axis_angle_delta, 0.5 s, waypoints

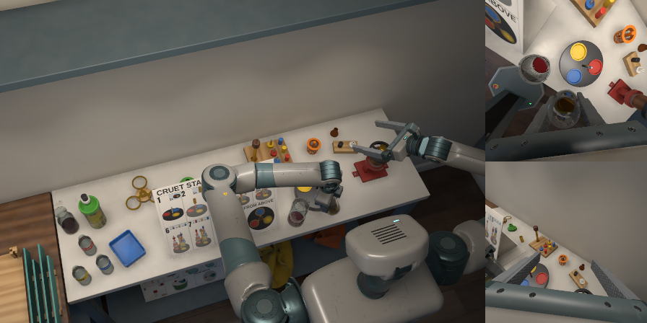R 579 -347 292, 71 42 -57, 51 -86 0, 128. L 443 -169 146, 2 -21 -98, 71 -68 17, 56. Base. Camera -111 404 1678, 45 -19 -87, -31 -95 4

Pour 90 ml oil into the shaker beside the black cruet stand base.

right position: 0.0 0.0 0.0
left position: -1.8 0.8 -0.9; rotation: -0.91 0.42 0.01 17.3; gripper: 4.5
base: 0.0 0.0 0.0
